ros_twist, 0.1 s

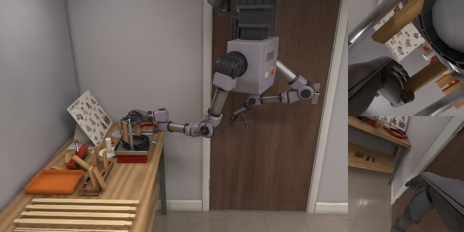R 161 -270 31, -9 14 -99, 100 2 -9, 96, tips 15 -12 123, 26 105 124, 5 106 125, -16 106 122, -40 102 103. L 573 386 197, 9 100 0, -100 9 0, 30, tips 15 -22 124, 22 -67 125, 5 -67 125, -12 -43 56, -28 -40 51. Base. Camera -507 1480 815, 53 -77 -36, -83 -56 -3

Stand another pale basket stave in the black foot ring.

right_twist: {linear: {x: 0.000, y: 0.000, z: 0.000}, angular: {x: 0.00, y: 0.00, z: 0.00}}
right_gripper: {position: 0.096}
right_thumb: {thumb_x: 0.000, thumb_y: 0.000, thumb_z: 0.000}
right_index: {index_x: 0.000, index_y: 0.000, index_z: 0.000}
right_middle: {middle_x: 0.000, middle_y: 0.000, middle_z: 0.000}
right_ring: {ring_x: 0.000, ring_y: 0.000, ring_z: 0.000}
right_little: {little_x: 0.000, little_y: 0.000, little_z: 0.000}
left_twist: {linear: {x: 0.000, y: 0.000, z: 0.000}, angular: {x: 0.00, y: 0.00, z: 0.00}}
left_gripper: {position: 0.015}
left_thumb: {thumb_x: 0.000, thumb_y: 0.000, thumb_z: 0.000}
left_index: {index_x: 0.000, index_y: 0.000, index_z: 0.000}
left_middle: {middle_x: 0.000, middle_y: 0.000, middle_z: 0.000}
left_ring: {ring_x: 0.000, ring_y: 0.000, ring_z: 0.000}
left_little: {little_x: 0.000, little_y: 0.000, little_z: 0.000}
cmd_vel: {linear: {x: 0.000, y: 0.000}, angular: {z: 0.00}}
